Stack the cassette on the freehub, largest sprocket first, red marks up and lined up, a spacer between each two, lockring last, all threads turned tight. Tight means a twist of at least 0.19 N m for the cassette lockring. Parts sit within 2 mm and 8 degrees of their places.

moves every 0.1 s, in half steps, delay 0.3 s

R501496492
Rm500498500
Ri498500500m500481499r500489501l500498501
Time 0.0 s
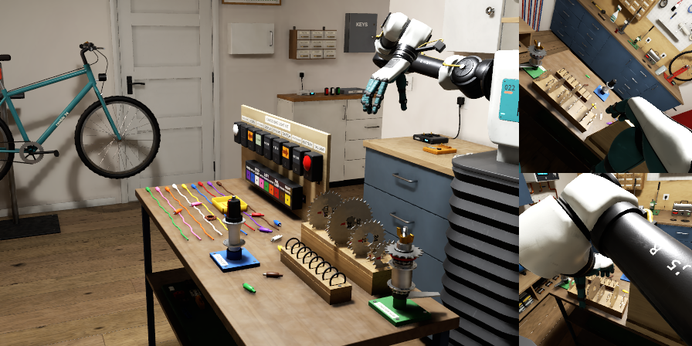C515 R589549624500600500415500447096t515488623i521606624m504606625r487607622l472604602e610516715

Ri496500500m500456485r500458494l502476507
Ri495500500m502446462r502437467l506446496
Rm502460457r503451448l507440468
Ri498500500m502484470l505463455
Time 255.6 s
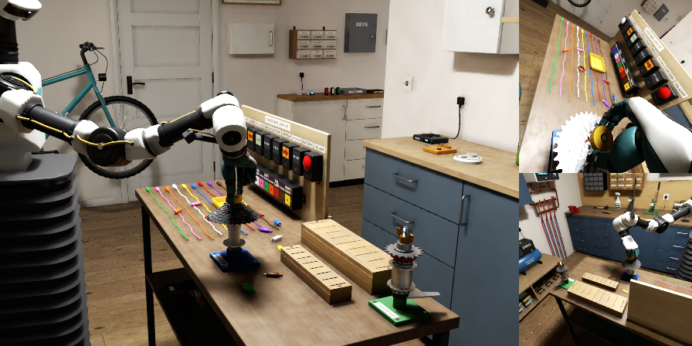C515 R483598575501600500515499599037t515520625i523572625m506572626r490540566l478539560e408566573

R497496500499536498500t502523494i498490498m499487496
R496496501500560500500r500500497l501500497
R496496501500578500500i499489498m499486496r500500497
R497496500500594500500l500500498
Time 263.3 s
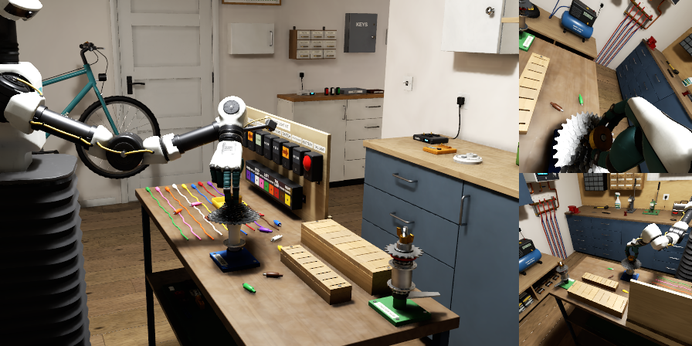C515 R483598575501600500489500401035t516521624i524571625m507571625r490543556l478542551e408576604

R497500500499400498500i500503500r500498506l501498505
R498498501499390498500r500500505l500499504
R498496501499388498500t499500500r500500503l501498504
R498496501499386498500r500500502l501499504
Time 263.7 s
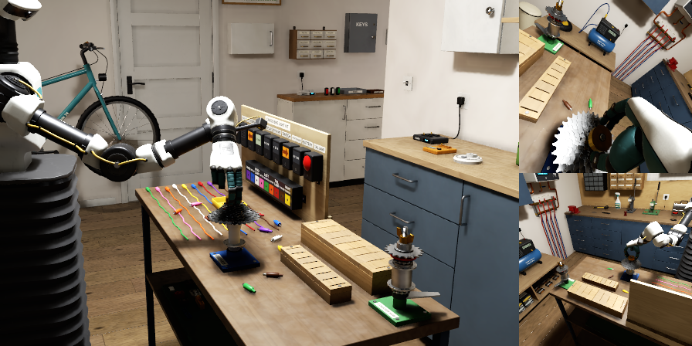C515 R483598574501600500524500403045t516517624i523577625m507576625r490541557l478541551e405583602

R498496501499388498500r500500502l501500504
R497496503499388498500r500500502
R497496503500388500500r500500502
R497496503500388500500r500500502l500500501
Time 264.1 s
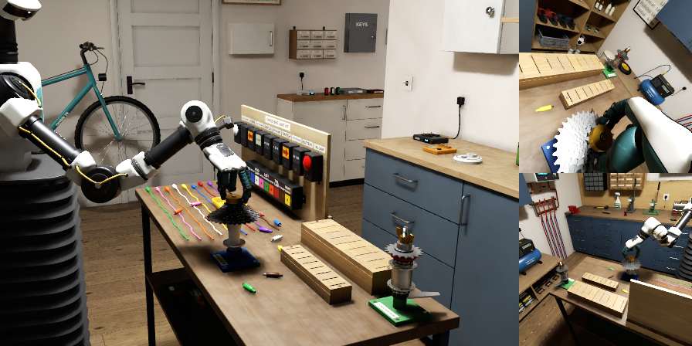C515 R483599574501600500585499447046t515516624i524577625m507577625r490541562l479539557e396595591

R498494501500388500500
R498494501500388500500r500499501
R498494501503390500500r500499501
R498496501503392500500
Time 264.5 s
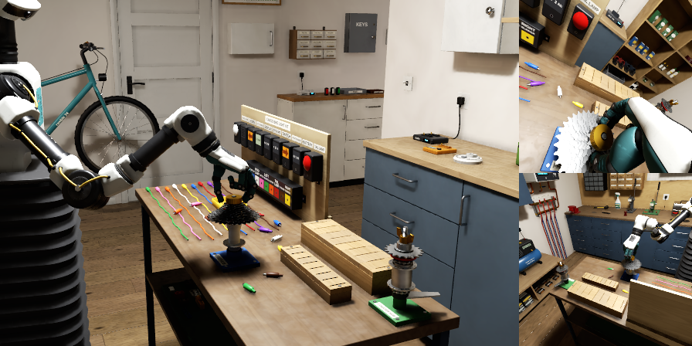C515 R483599574501600499598499521046t515516624i524577625m507577625r490541565l479539560e392594572

R498494501503404500500
R497494503500416500500
R497494503499426498500
R494496502499444498500t500505500i500495500m500495500
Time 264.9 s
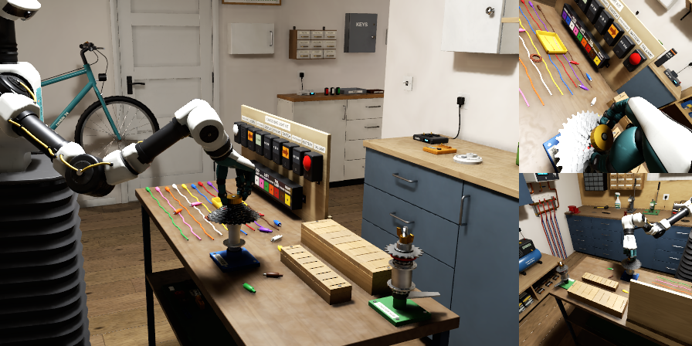C515 R483599574501600500558500581046t515516624i524577625m507577625r490540566l479539560e397582565

R494494502500470500500
R494496502t500505500i500495500m500495500
R496496501499502498500t500504500i500495500m500495500
R496496501499504498500t500502500i500499500m500498500
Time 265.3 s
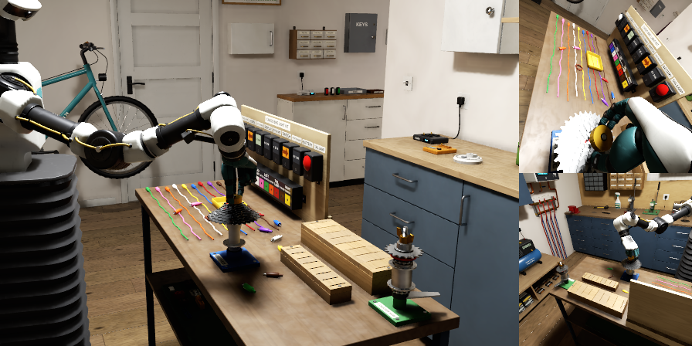C515 R483598574501600500519499598044t515517625i524576625m507576625r490540566l479539560e407568572

R496496501500504500500t501511498i499496499m500495498r500500498l500500498
R497498500500518500500t502520495i499492498m499491497r500500497
R497498500500542500500t502523494i499489498m499489496r500500497l501500497
R496496501500564500500r500500497
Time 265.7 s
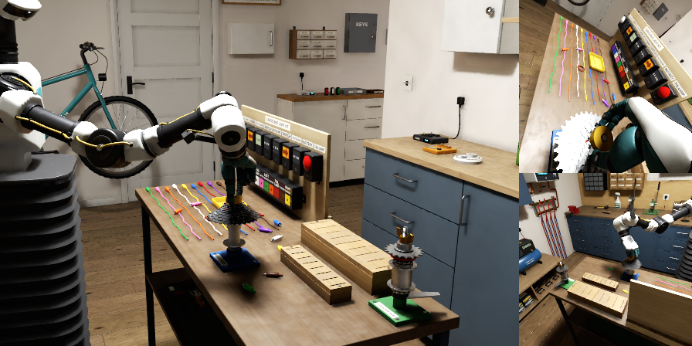C515 R483598575501600500517500599037t515521625i524572626m507572626r490540566l479539560e408567573

R496496501500580500500t501522494i498488497m500487496r500500497l501501497
R496496501500594500500r500500497
R497496500500606500500t502521494r500500497l500500498
R497496500502610499500m499488496r500501497l500500498
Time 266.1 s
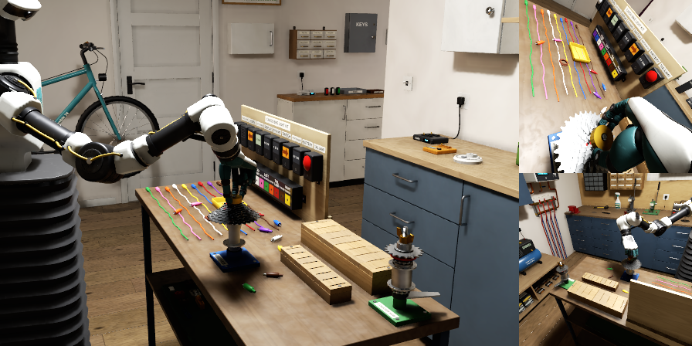C515 R483598574501600500545500589033t515523624i524571625m506572625r490540562l479539556e403575568

R497496500502612499500
R497496500500612500500l500501498
R497496500500614500500r499501498
R497496500500614500500
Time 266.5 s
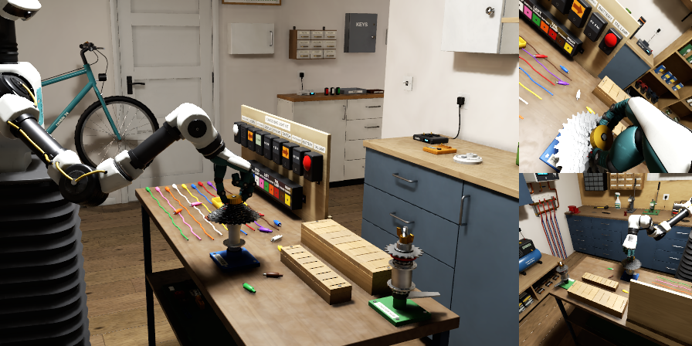C515 R483599575501600500592499538033t516523624i524571625m506572625r491540558l479540553e393589565

R497496500500612500500
R497496500498610501500r500502499l500501499
R497496500498612501500
R496494498498612501500
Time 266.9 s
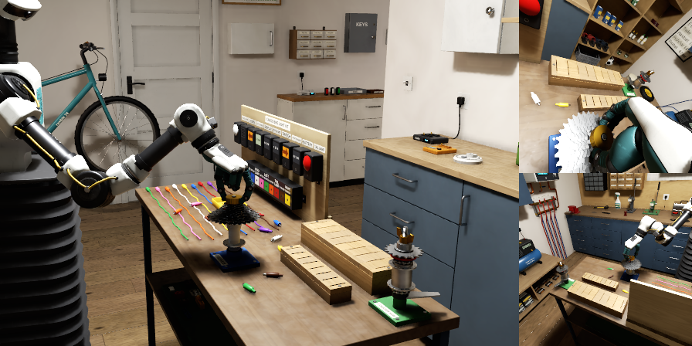C515 R483599575501600501593499463033t516523624i524571625m506571625r490541556l479541552e393596581

R494494499498610501500t500523494
R494494499498606501500
R494494499500592500500
R494494499500556500500
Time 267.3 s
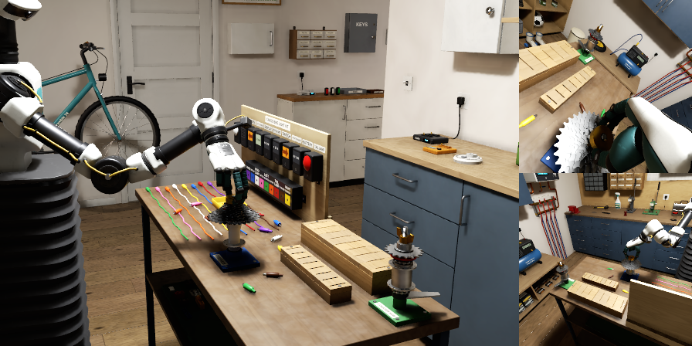C515 R483599575501600501542500409033t516522624i524571625m506571625r490543556l478542551e400590598

R494494499500522500500
Rt500522494m500490497
hold
Rt499519495i499490498m500491497
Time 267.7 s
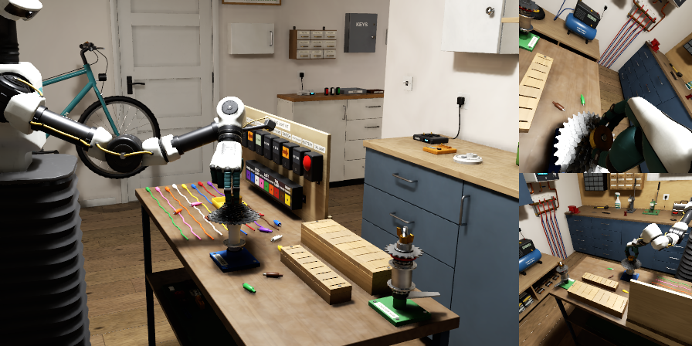C515 R483599575501600500492500400033t516522624i524571625m506571625r490543556l478542551e408577604

R494494499500502500500t500509498i499496499m500496499
R494494499500504500500t500499500i500501500m500501500
Rt500498500i500503500m500503500
R496496501502496499500t500496500i500504500m500505500
R497498500502466499500t499495500i500505500m500505500r500499502l500499501
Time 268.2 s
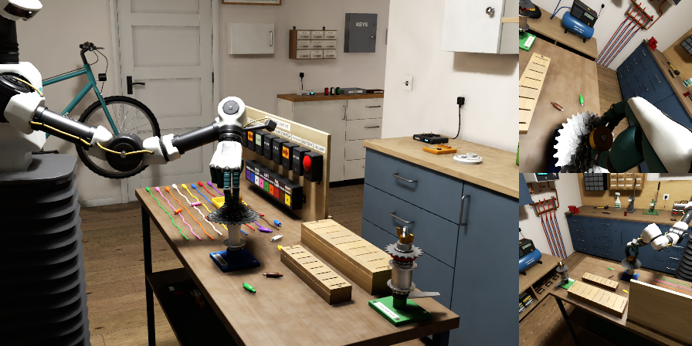C515 R483599575501600500490500400035t516521624i524571625m506571625r490543556l478542551e408576604

R500498500500430500500t499496500r500498506l500499503
R498498501499404498500t499499500r500499505l500499505
R498496501499392498500r500499503l501499503
R496496501499390498500i499500500r500498504l500499502
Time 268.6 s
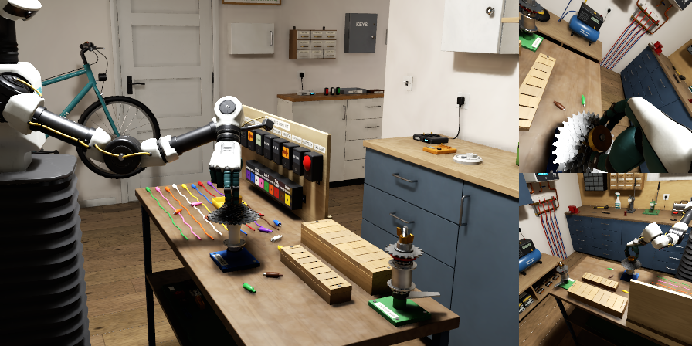C515 R483599574501600501503501400045t516516624i524576625m506577625r490542557l478541552e407578604

R497496500499388498500l500500502
R497498500499388498500r500499503l500500502
R498496501500386500500r500500502
R497496503500388500500l501499503
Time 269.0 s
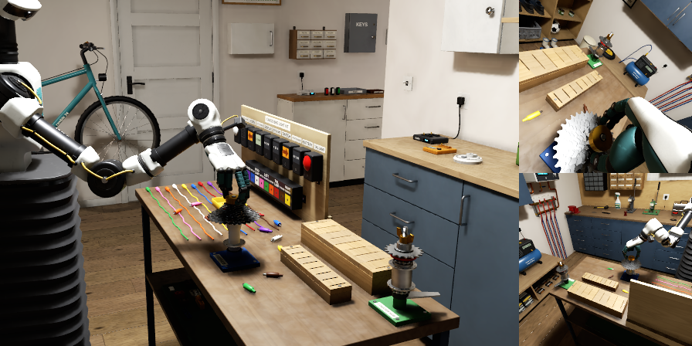C515 R483599574501600500562500421046t515516624i524577625m506577625r490540562l478540556e398592596

R497496503500388500500r500501501
R497496503500388500500l500500501
R498494501500386500500
R498494501502388499500
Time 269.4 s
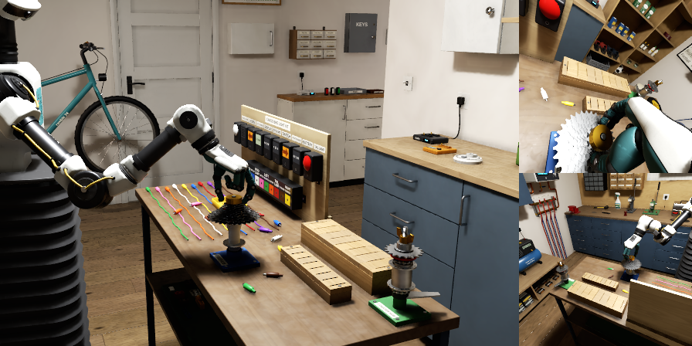C515 R483599574501600500599499486046t515516624i523577625m506577625r490539565l478540558e392595578

R497496500503390500500
R498496501503398500500
R498494501500414500500
R497494503499426498500
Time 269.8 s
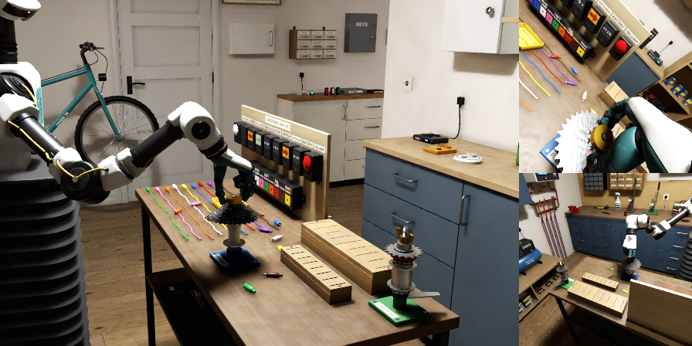C515 R483599574501600499575500566046t515516624i523577625m506577625r490540566l478540559e394587565

R495494504499438498500t500505500i500496500m500495500
R494494502500460500500
Rt500505500i500496500m500495500
R496498501500500500500t500504500i500496500m500495500
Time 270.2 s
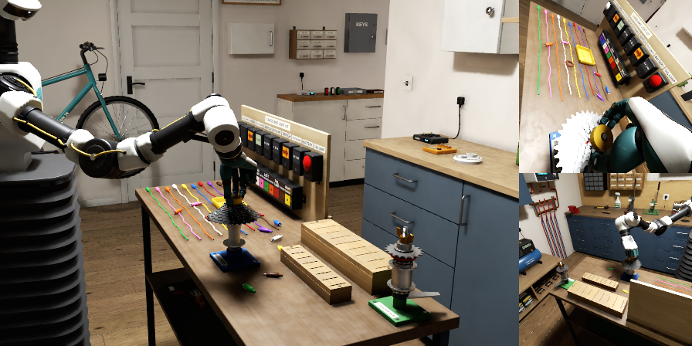C515 R483599574501600500532500595046t515516624i523577625m506577625r490540566l478540559e404573570

R496496501499504498500t500499500i500496500m501500500
R496496501499506498500t500505499i500499500m500498499
R496498501500512500500t501514497i500496499m500494498r500500498l501500498
R497498500500534500500t502521495i499492498m499490497r500500497
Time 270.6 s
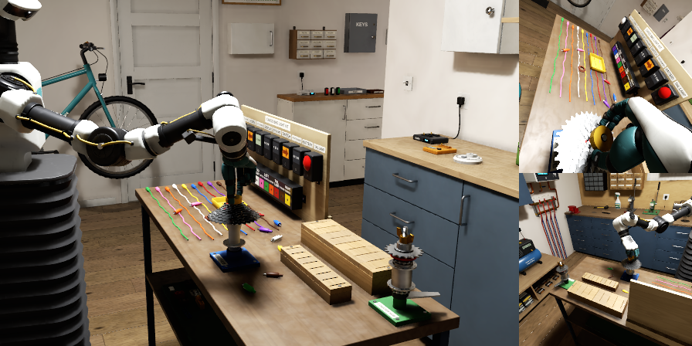C515 R483599575501600501516499599037t515520625i523572625m506572626r490540566l478540559e408566573

R497496500500558500500t502515497i499494499m499492498r500500497l501501497
R496496501500574500500t502517496i499492498m499491497r500500497
R496496501500590500500t501518495i499491498m500489497r500500497l500500498
R498498501500604500500t502520495i499490498r500500497l500500498
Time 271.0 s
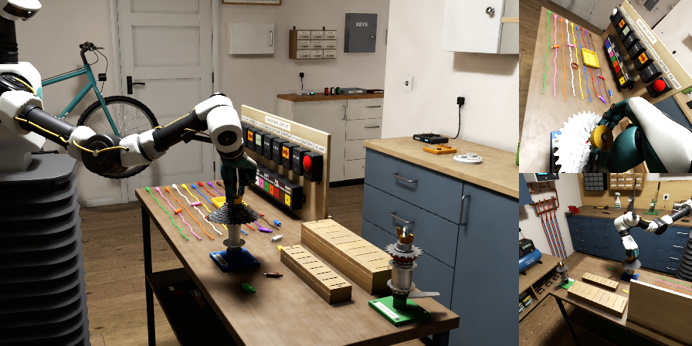C515 R483599574501600500531500595034t515523624i524572625m506572625r490540564l479540557e406570571

R498496501502610499500r500500497l500500498
R498496501502612499500l500501498
R498498501502610499500r500501497l500501498
R498498501501612502500
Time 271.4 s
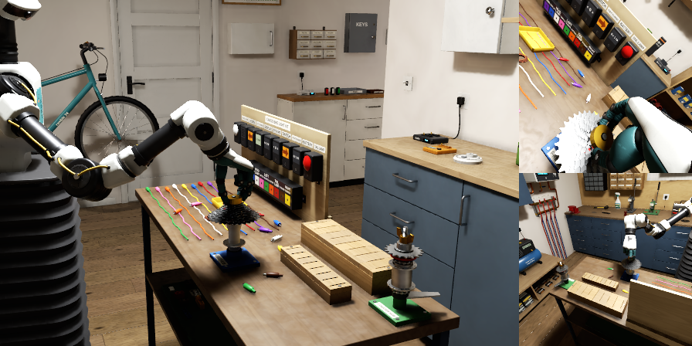C515 R483599574501600500581500559034t516523624i524572625m506572625r490540560l479540554e395585565

R497496500501612502500
R497496500500612500500t500520495i498490498r499501499l500501499
R497496500498614501500
R497496500498612501500
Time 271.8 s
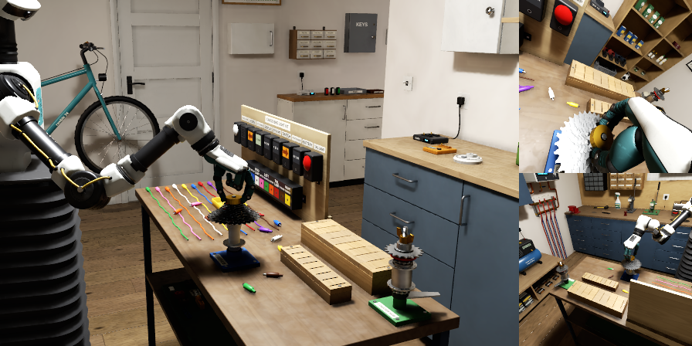C515 R483599575501600501599499488034t516523624i524572625m506572625r490541557l478541552e392595575

R497496500498612501500t500521494r500502499
R496496498498610501500
R496496498498608501500
R494494499500600500500
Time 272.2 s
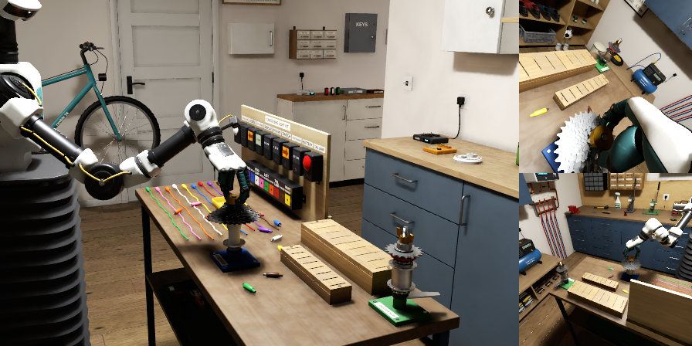C515 R483599575501600501563500422034t516523624i524572625m506572625r490542556l478542551e397593594

R494494499500566500500
R494494499500530500500
hold
hold
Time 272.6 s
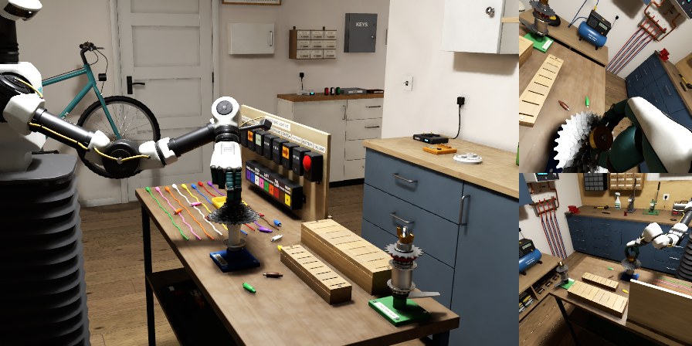C515 R483599575501600500498500400034t516522624i524571625m506571625r490543556l478542551e406580603

R494496499500502500500t500518496i499493499m500492498
R494496499500504500500t500507499i500497500m500497499
R494496499500502500500t500499500i500501500m500501500
R496496498500490500500t500497500i500503500m500503500
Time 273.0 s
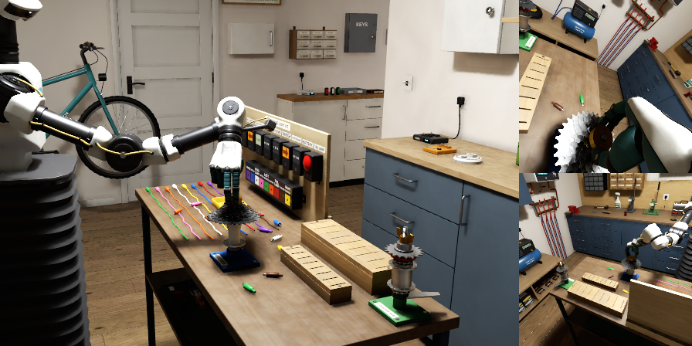C515 R483599575501600500491500400034t516522624i524571625m506571625r490543556l478542551e408576604

R497498500502456499500t500496500i499505500m500505500
R497498500502422499500
R497498500500400500500t500497500i500502500
R498496501499392498500t499498500r500499502l500499501
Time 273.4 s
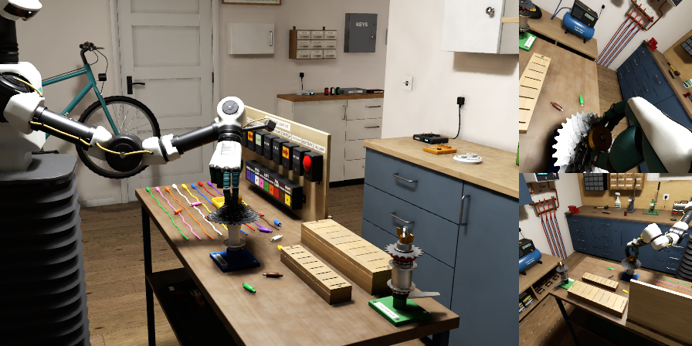C515 R483599574501600500494500400040t516519625i524574625m506574625r490543556l478542551e408576604

R498496501499388498500t499499500r500498506l501497504
R497496503499386498500r500498504l501497506
R498496501499386498500r500498506l500499504
R498496501499388498500r500499505l500500503
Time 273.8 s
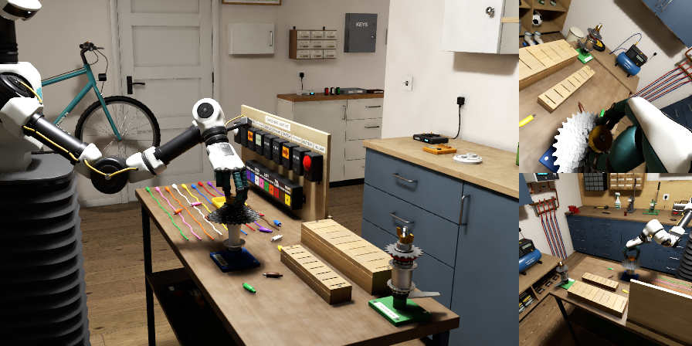C515 R483599574501600501550500413046t516516625i524577625m507577625r490543556l478542551e400590598

R497496503500388500500
R497496503500388500500r500500502l500500502
R497496503500386500500r500500501
R497494500502386499500l501500501
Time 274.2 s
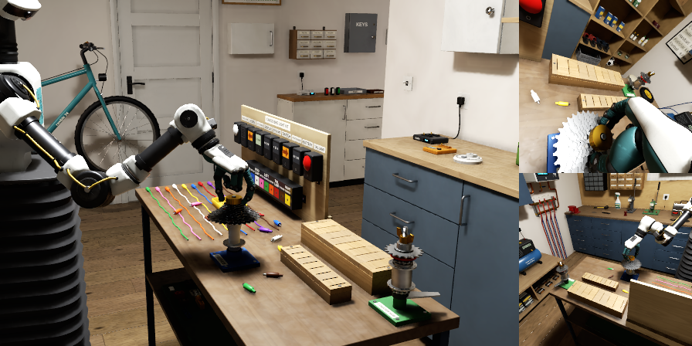C515 R483599574501600499598499482046t515516625i524577625m506577625r490540564l478540558e393596581

R497494500503390500500
R498494501501392502500
R500494503500404500500
R498494504502418499500
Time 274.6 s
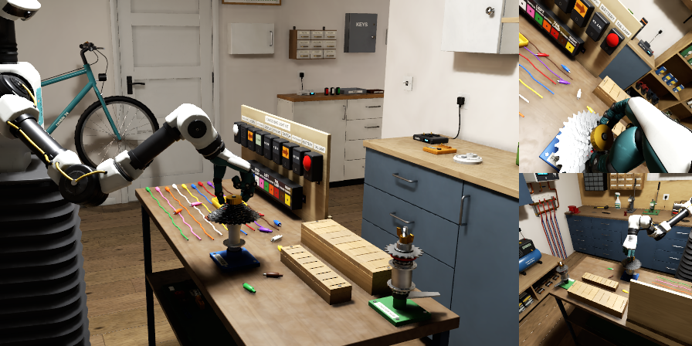C515 R483599574501600499583500556046t515516625i524577625m506577625r490540566l479540559e393589566

R497496503500428500500
R494496502500444500500t500505500i500495500m500495500
R494494502499470498500
R493496501499492498500t500505500i500495500m500495500
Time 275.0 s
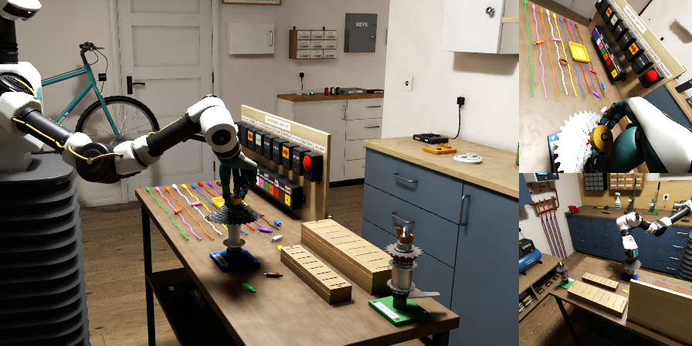C515 R483599574501600500534499594046t515516625i524577625m506577625r490540566l479540559e403575568

R496496501t500505500i500495500m500495500
R496496501500504500500t500502500i500498500m500498500
R496496501500504500500t501511498i499495499m500495498r500500498l500500499
R497496500500518500500t502520495i499491497m499491496r500500497l500500497
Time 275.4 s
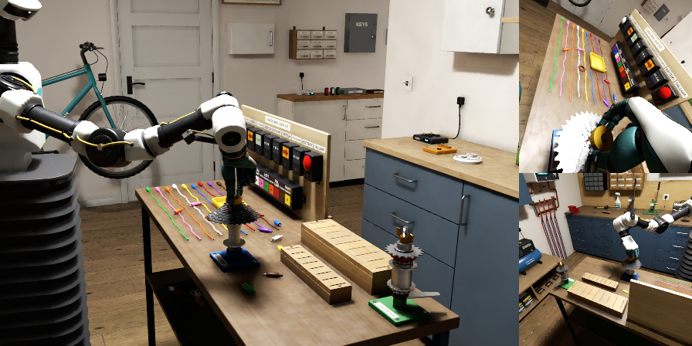C515 R483599575501600500515500599037t515520625i524572626m506573626r490540566l479540559e408567573

R497496500500542500500t502522494i499489497m499489496r500500497
R497496500500564500500t502523494i499488497m499488496r500500497l501500498
R496496501500580500500i498487497r500500497l501501498
R497496500500596500500m500488496r500500497l501501498
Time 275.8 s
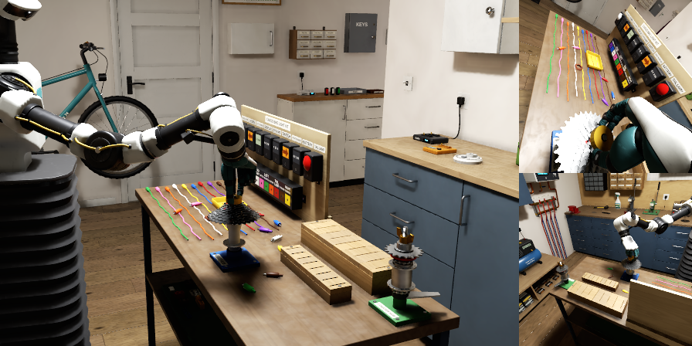C515 R483599574501600500524500597034t515522624i524571625m506572625r490540564l479540557e407569572

R497496500502608499500r500500497l500500498
R497496500502612499500r500501497l500500498
R497496500502610499500
R497496500500610500500t502521494r500501498l500501498
